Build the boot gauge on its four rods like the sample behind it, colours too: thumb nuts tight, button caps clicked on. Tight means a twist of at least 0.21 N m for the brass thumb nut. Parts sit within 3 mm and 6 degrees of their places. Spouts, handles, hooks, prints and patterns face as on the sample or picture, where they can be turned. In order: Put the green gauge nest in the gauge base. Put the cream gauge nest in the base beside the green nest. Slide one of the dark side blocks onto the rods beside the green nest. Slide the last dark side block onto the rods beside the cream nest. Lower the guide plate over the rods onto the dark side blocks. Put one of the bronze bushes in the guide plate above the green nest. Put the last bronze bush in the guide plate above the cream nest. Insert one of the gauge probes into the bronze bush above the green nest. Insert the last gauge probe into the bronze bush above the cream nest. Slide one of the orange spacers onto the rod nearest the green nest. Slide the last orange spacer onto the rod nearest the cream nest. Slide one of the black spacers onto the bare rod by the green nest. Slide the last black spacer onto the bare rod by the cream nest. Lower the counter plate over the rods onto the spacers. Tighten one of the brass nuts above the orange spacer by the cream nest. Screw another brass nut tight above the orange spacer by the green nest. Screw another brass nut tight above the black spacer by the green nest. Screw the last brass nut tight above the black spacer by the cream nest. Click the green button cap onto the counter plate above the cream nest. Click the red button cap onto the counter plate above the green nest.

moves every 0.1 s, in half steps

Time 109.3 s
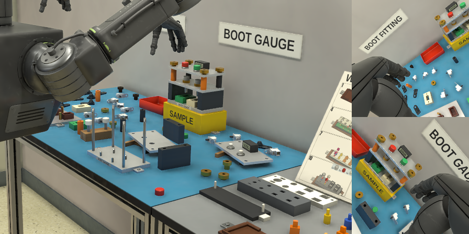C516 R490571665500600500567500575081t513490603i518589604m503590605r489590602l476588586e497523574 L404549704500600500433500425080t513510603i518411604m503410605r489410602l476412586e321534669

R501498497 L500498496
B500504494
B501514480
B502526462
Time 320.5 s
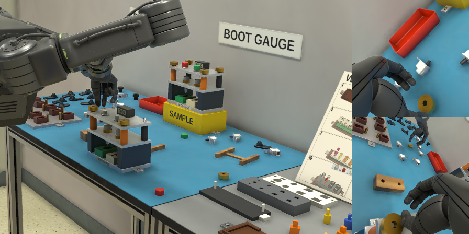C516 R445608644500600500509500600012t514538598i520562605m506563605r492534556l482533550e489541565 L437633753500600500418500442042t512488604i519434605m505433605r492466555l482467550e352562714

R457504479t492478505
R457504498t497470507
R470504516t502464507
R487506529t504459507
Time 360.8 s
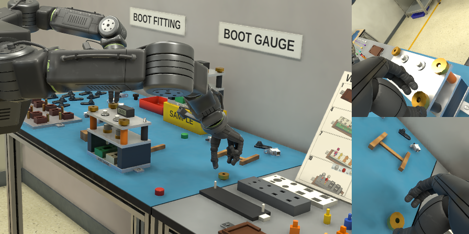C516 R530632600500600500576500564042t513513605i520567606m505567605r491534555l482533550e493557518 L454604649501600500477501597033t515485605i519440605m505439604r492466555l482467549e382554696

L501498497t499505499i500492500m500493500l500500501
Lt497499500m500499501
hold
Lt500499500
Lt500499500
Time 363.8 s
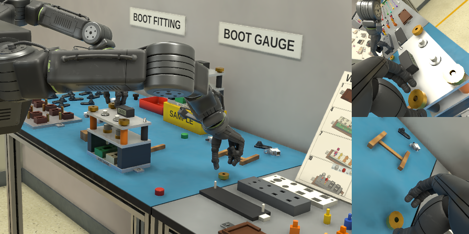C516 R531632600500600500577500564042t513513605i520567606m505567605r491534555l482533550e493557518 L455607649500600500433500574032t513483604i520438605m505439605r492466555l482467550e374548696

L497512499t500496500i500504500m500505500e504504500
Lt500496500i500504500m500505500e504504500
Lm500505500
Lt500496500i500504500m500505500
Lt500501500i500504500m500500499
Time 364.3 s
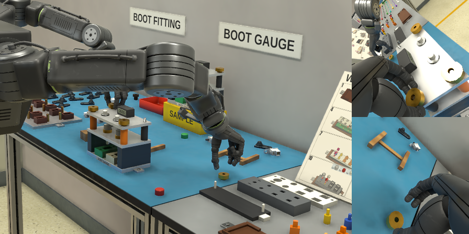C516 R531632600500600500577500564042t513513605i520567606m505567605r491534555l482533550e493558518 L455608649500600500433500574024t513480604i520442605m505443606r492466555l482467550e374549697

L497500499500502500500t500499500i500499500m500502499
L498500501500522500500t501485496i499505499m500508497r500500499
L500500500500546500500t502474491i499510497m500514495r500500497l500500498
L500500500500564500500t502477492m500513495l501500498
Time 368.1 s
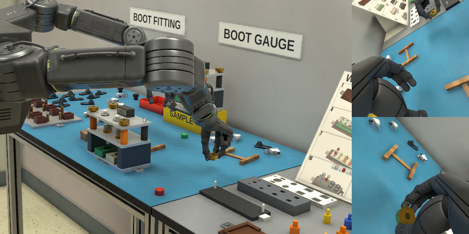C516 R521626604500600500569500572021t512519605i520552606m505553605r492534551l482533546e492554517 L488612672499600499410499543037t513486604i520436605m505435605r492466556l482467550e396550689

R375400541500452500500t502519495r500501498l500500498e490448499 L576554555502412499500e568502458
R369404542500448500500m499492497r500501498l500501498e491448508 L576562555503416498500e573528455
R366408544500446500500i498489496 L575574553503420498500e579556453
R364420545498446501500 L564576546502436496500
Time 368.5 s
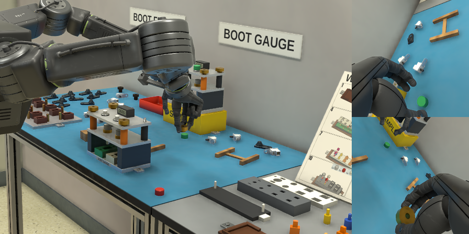C516 R501610611501600501547499588021t512519604i520552606m505553605r492534548l482534543e491545517 L501622681498600499400498496037t513486604i520436605m505435605r492466556l482467550e407553682

R364434545498448501500 L546570531502458496500
R381462538499458503500t503519495m500493497r500501499l500501500 L525552518
R412496528501472502500 L510530508502492499500
R446516515
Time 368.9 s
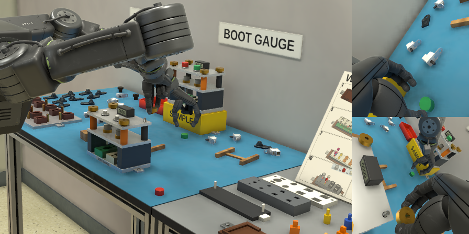C516 R481602617501600500524500597021t513519605i520552606m505553605r492535547l482535543e490540523 L507632685500600499402499478037t513486604i520436605m505435605r492466556l482467550e414561678

hold
R489508502
Rt501516496i499491497m500495498r500501499
Rt501513497i499492498m501496499
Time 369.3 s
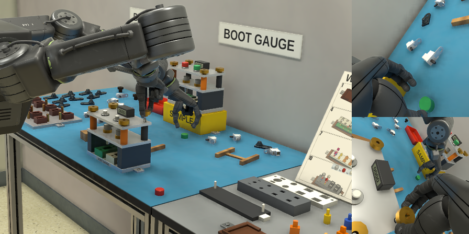C516 R479605618500600501522499598021t513519605i520552606m504553605r492536547l482535543e491541524 L507632686500600500403500478037t513486604i520436605m505435605r492466556l482467550e414561677

hold
hold
Ri498492497m500495498
R499500498
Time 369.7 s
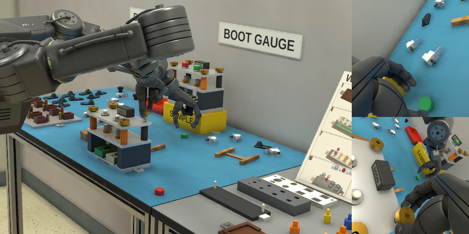C516 R479605618500600501522499598022t513519605i520552606m506554606r492536547l482535543e491541524 L507632686500600500403500478037t513486604i520436605m505435605r492466556l482467550e414561677

hold
R499500498
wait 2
R498500501
R498500504
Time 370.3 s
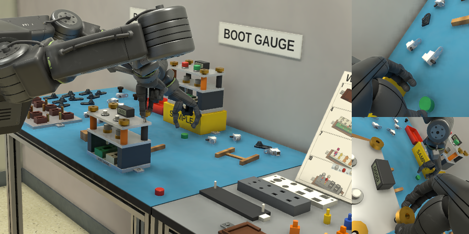C516 R479605618500600501522499598022t513519605i520553606m506554605r492536547l482535543e491541524 L507632686500600500403500478037t513486604i520436605m505435605r492466556l482467550e414561677

R498504504
R498506501
R497508499
R497508499
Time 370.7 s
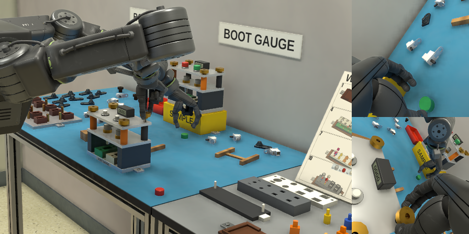C516 R479606619500600501522499598022t513519605i520553606m506554605r492536547l482535543e491542525 L507632686500600500403500478037t513486604i520436605m505435605r492466556l482467550e414561677

R497510499
R497510499
hold
hold
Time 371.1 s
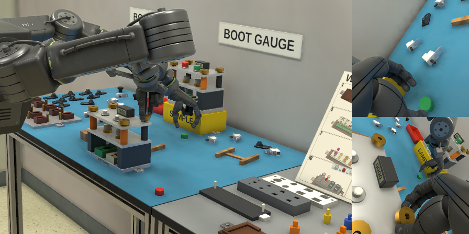C516 R479608619500600501522499598022t513519605i520553606m506553605r492536547l482535543e492543525 L507632686500600500403500478037t513486604i520436605m505435605r492466556l482467550e414561677

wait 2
R498500497t501507499i499496499m500497499
R497500495498500501500t500501500i500499500m500499500
Rt500499500i500501500m500501500
Rt500498500i500501500m500502500
Rt500497500i500502500
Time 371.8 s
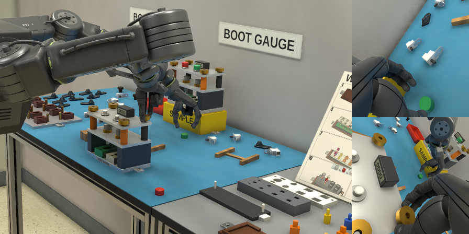C516 R479608618500600500522500598025t513518605i520555606m506556606r492536547l482535543e492543525 L507632686500600500403500478037t513486604i520436605m505435605r492466556l482467550e414561677

R496500500t500497500i500502500m500502500
R489500516t500496500i499509499m500507499r500499503l500499502e499490526
R481500534t500499500m500508499l501498503
R486498548t500501500i500505500m500505500r500498506l501498505
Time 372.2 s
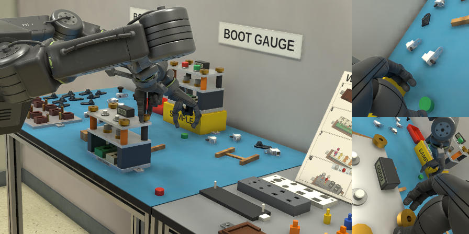C516 R477608620499600500522500598036t513513605i520562605m506562605r492535549l482534545e491542528 L507632685500600500403500478037t513486604i520436605m505435605r492466556l482467550e414561677

R499498549i500501500m500501500r500499503l500500503
R520498542t500506499i500499500l500500503
R534500531t497510499r500500502
R542500508t493511499l500499502
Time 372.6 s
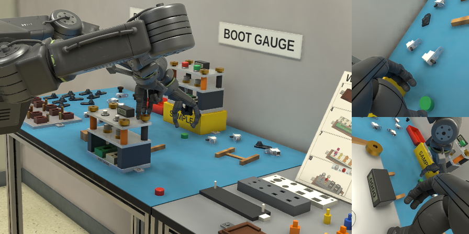C516 R478608627499600499522501598041t522510605i520563605m506563605r492534552l482533549e492541535 L507632686500600500403500478037t513486604i520436605m505435605r492466556l482467550e414561677

R539500484t491511499l500500501
R522500462t489505499r500500502
R501500451t491499500
R478500455t493494501
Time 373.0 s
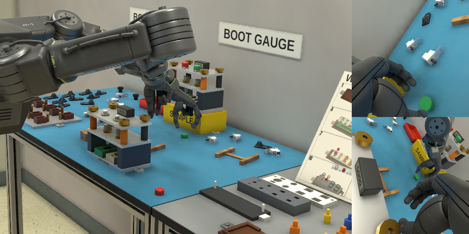C516 R483608624499600500522500598023t510528602i520563605m506563605r492534555l482533550e492542530 L507632686500600500403499478037t513486604i520436605m505435605r492466556l482467550e414561677

R462500467t497489502e497496483
R455502491t501487502
R459500513t506489502
R474500534t509494502
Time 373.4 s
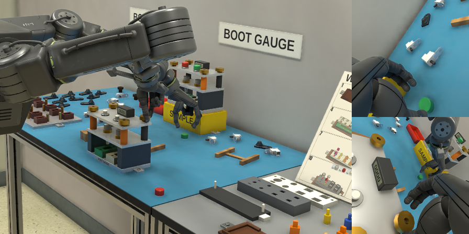C516 R478608621500600500522500598039t502512603i520563605m506563605r492534555l482533550e492542528 L507632685500600500403500478037t513486604i520436605m505435605r492466556l482467550e414561677

R494500545t512500501
R518500543t512507501
R534500531t508514500
R540500509t501518500
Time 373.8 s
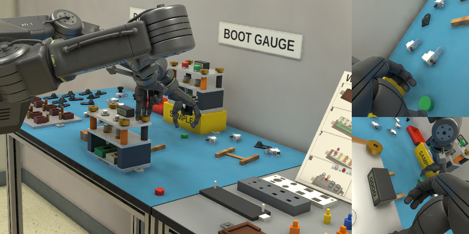C516 R478608627499600499522501598046t523504605i520563605m506563605r492534555l482533550e492542535 L507632685500600500403500478037t513486604i520436605m505435605r492466556l482467550e414561677

R539500487t494517499
R524502465t490511499
R502502452t489503500e498500457
R480502454t490495501
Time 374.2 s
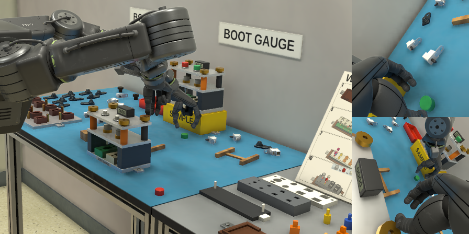C516 R483608625499600500522500598019t518532601i520563605m506563605r492534555l482533550e492543530 L507633686500600500403499478037t513486604i520436605m505435605r492466556l482467550e414561677

R463502464t491487503
R456502484t495479505
R456504505t500472507
R471504522t502466507
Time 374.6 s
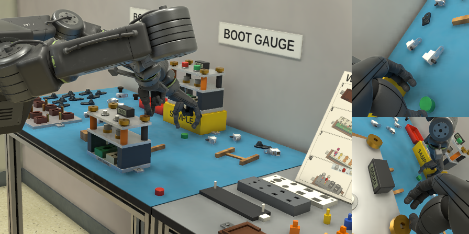C516 R479608622500600500522500598011t502539597i520563605m506563605r492534555l482533550e492542529 L507633686499600500403499478037t513486604i520436605m505435605r492466556l482467550e414561678

R487504533t506462507
R513506539t509460505 L495496496
R536508534500500500500t511462503e501506534
R548510507t514467500e501508506
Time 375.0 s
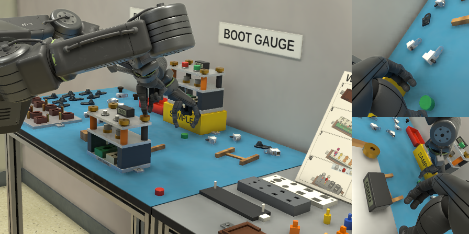C516 R479607629500600499521501598035t510516604i520563605m506563605r492534555l482533550e492541536 L507632686500600500403500478037t513486604i520436605m505435605r492466556l482467550e414561677

R549510473t511474498
R528506442t506480497
R501506423t502480498
R467506429t501479498
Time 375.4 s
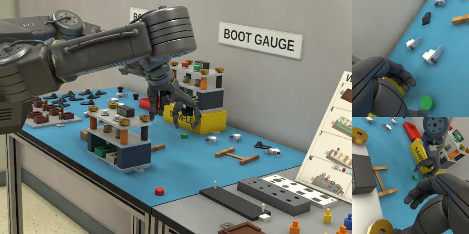C516 R486608626500600499521501598040t516510605i520563605m506563605r492534555l482533550e492543529 L507633686500600499403499478037t513486604i520436605m505435605r492466556l482467550e414561678

R448498452t503491498
R458498480t495515501
R476500495t494521501
Rt495519501
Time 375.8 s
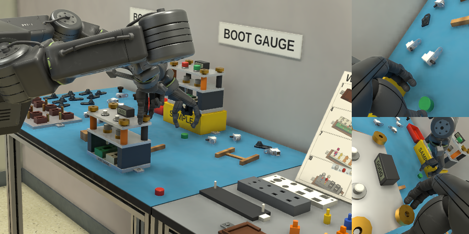C516 R479608618500600500521500598045t515506605i520563605m506563605r492534555l482533550e491543525 L507632685500600500403500478037t513486604i520436605m505435605r492466556l482467550e414561677

hold
hold
hold
hold
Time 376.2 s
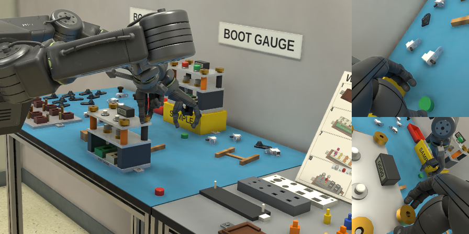C516 R479608618500600500521500598035t513515605i520563605m506563605r492534555l482533550e492543525 L507632685500600500403500478037t513486604i520436605m505435605r492466556l482467550e414561677

R488500519
R481500534e501488546
R485498549e501488560
R497498550
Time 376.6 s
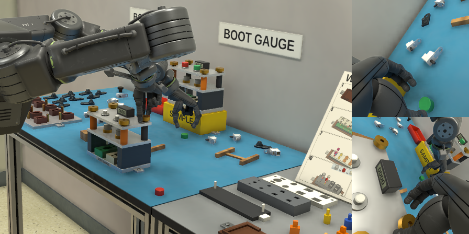C516 R477609622500600500521500598040t513511605i520563605m506563605r492534555l482533550e492542530 L507632685500600500403500478037t513486604i520436605m505435605r492466556l482467550e414561677

R519498544t499506499
R534500531t497510499
R542500508t494512499
R539500484t491510499
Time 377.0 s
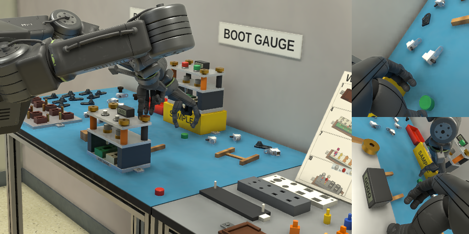C516 R480608628500600500522501598033t521517604i520563605m506563605r492534555l482533550e492542535 L507632686500600500403500478037t513486604i520436605m505435605r492466556l482467550e414561677

R522500462t489504499
R501500451t491499500
R478500448t493494501
R465500453t497490502
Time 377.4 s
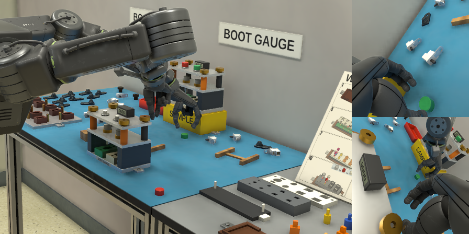C516 R483608623500600500521500598023t508527602i520563605m506563605r492534555l482533550e492543528 L507632686500600500403499478037t513486604i520436605m505435605r492466556l482467550e414561677

R467500468t501488502
Rt505490502
Rt506495501
Rt505499500
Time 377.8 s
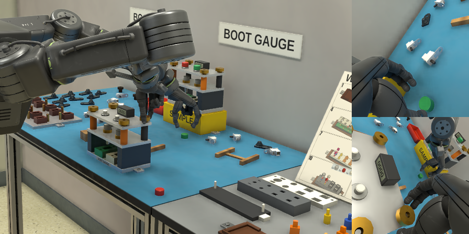C516 R479608618500600500521500598036t509514605i520563605m506563605r492534555l482533550e492543525 L507632685500600500403500478037t513486604i520436605m505435605r492466556l482467550e414561677

Rt504502500
hold
R496490498
R496476498e494482501
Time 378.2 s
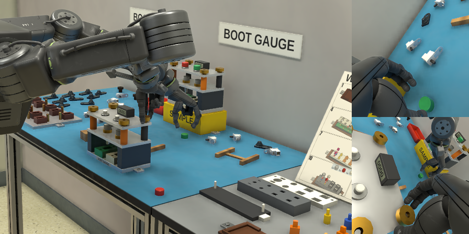C516 R479608618500600500521500598035t513516605i520563605m506563605r492534555l482533550e492543525 L507632685500600500403500478037t513486604i520436605m505435605r492466556l482467550e414561677

R496470498500484500500e492480495
R497476499500450500500e498498492
R497484499500420500500
R498492501500402500500
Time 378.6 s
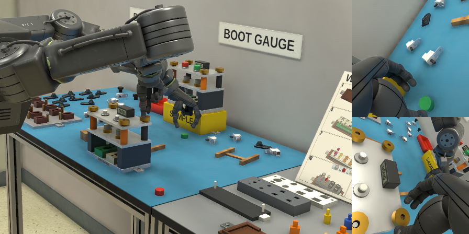C516 R478605618500600499500501600034t513516605i520563605m506563605r492534555l482533550e491542523 L507632686500600500403500478037t513486604i520436605m505435605r492466556l482467550e414561677

R498496501500396500500
R498498501503392501500
R497498499503392501500
R496498500503392501500e512544560
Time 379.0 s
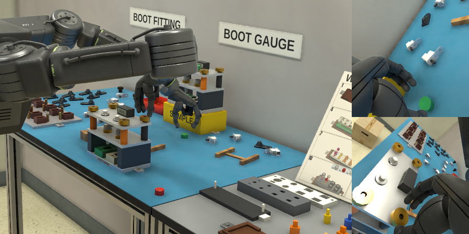C516 R479604618501600499444501583034t513516605i520563605m506563605r492534555l482533550e494552527 L507632685500600500403500478037t513486604i520436605m505435605r492466556l482467550e414561677

R496498500501392502500
R496498500500392500500e502514582
R496500500500392500500e494486592
R495506499500392500500e478434608
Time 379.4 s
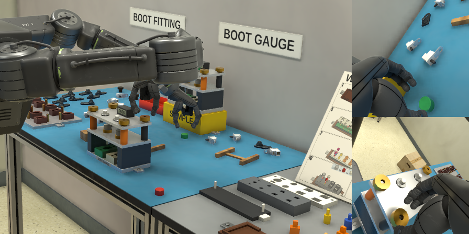C516 R478604618500600500406500535034t513516605i520563605m506563605r492534555l482533550e495555539 L507632686500600500403500478037t513486604i520436605m505435605r492466556l482467550e414561677

R497506499500410500500e466408599
hold
R502498499502476499500
R501498497
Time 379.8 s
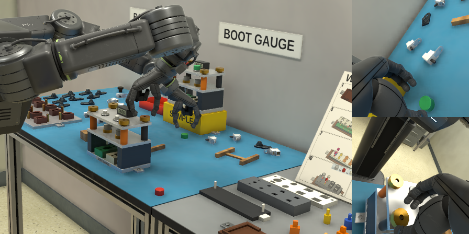C516 R478605618500600500400500497034t513516605i520563605m506563605r492534555l482533550e491543551 L507632686500600500403500478037t513486604i520436605m505435605r492466556l482467550e414561677

hold
hold
R497506499
R497512499t500503500i500497500m500498500
